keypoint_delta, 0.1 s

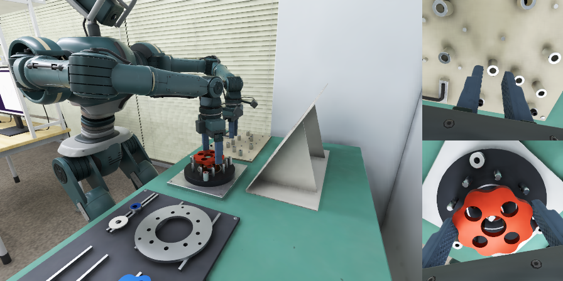R -7 291 654, -1 100 -1, 38 -1 -92, 92. L 84 315 910, 0 100 0, -47 0 -89, 25. Base. Camera 363, -1 35 94, 100 3 0

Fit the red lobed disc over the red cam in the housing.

R500505499503500491495500510 L500500500 B500500500
